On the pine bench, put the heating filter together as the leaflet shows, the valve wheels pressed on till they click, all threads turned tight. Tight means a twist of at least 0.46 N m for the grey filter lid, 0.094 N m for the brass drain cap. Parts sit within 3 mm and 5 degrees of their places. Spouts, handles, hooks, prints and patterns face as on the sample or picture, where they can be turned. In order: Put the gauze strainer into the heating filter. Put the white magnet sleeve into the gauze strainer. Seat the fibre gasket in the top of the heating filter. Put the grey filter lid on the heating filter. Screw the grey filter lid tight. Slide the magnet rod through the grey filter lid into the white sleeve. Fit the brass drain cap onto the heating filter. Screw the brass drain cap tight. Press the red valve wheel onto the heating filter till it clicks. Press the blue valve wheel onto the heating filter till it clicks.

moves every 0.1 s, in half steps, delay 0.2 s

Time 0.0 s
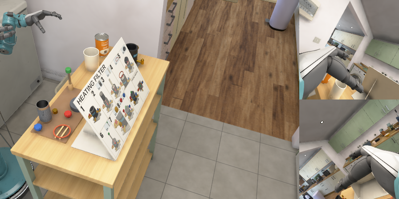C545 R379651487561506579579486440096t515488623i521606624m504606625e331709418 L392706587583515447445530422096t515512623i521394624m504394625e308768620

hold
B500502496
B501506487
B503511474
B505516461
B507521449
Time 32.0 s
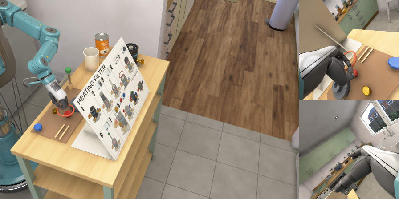C545 R321650430596506528528486405096t515488623i521606624m504606625e239720438 L417757496500600499413501549000t518464606i519448608m507456569e393720584

L535460603502488500500
L537462601502488500500
L540464600502488500500
L542466600502490500500
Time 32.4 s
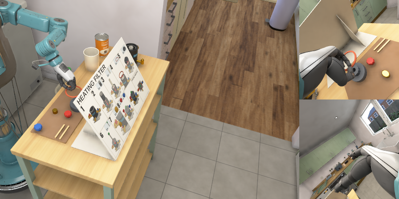C545 R321650430596506528528486405096t515488623i521606624m504606625e239719438 L425747521500600500408501540000t518464606i519448608m507456569e399717602

L544466599500490502500
L547468597500488502500e497484573
L549470598502488500500e493482570
L551470596502488500500e490484568
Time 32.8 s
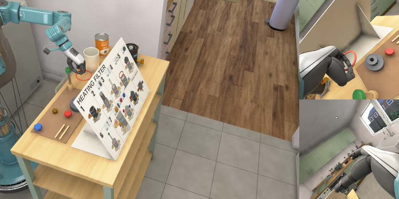C545 R321650430596506528528486405096t515488623i521606624m504606625e239719439 L435739542500600499405500533000t518464606i519448608m507456569e399714619

L553472597500488500500e490482559
L555474595500488500500
L558476594500488500500
L558478592502490500500
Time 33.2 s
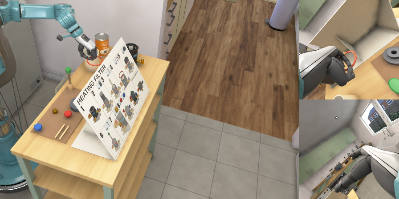C545 R321651430596506528528486405096t515488623i521606624m504606625e239719438 L446733562500600500403500524000t518464606i519448608m507456569e397711632

L562482593502490499500
L565486591500488498500
L567492590500488500500
L569498589500488500500
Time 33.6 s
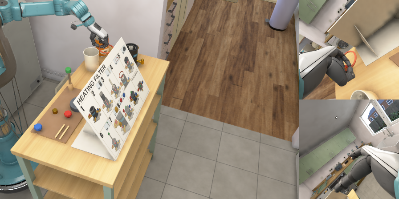C545 R321650430596506528528486405096t515488623i521606624m504606625e239719438 L458729580500600500402500518000t518464606i519448608m507456569e395709640

L572508585500490498500
L573518581500494498500e500494498
L569538572e504500491
L560552558e506508485
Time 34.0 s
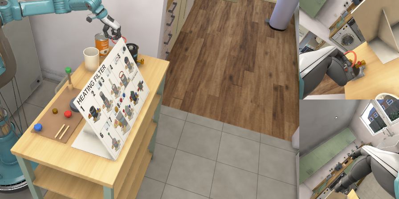C545 R321650430596506528528486405096t515488623i521606624m504606625e239719438 L475731600499600500400499510000t518464606i519448608m507456569e394708640

L544562539e505512489
L528558521e501516494
L512546509
L503528503
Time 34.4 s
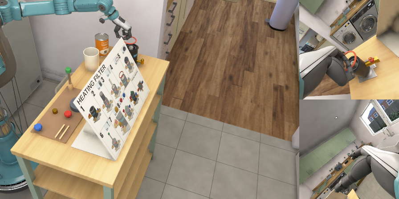C545 R321650430596506528528486405096t515488623i521606624m504606625e239719438 L484741610499600500400499509000t518464606i519448608m507456569e395710638

L502512500
hold
hold
hold
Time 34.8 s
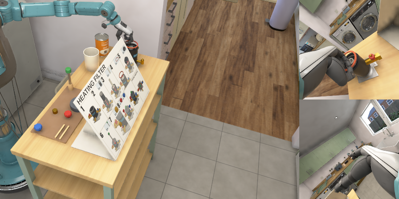C545 R321650430596506528528486405096t515488623i521606624m504606625e239719438 L486746610500600500400500510000t518464606i519448608m507456569e395712638

L499504498
L499508498
L500512498
L500514498500500502500
L500512498
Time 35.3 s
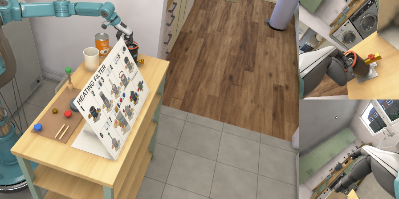C545 R321650430596506528528486405096t515488623i521606624m504606625e239719438 L486748610500600500400500510000t518464606i519448608m507456569e395713638

L500508498
L500506500
Lt501498500i500502499
Lt500499500i500501500
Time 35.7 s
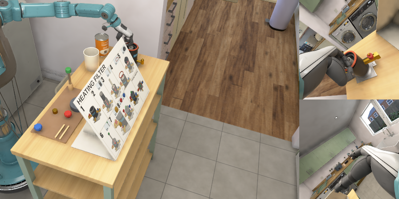C545 R321650430596506528528486405096t515488623i521606624m504606625e239719438 L486749609499600500400499510000t518464606i519448608m507456569e395713638

Lt500501500i500499500
Lt500502500i500498500
L500502500t500503500i500497500
Lt500505500i499492500m500500502
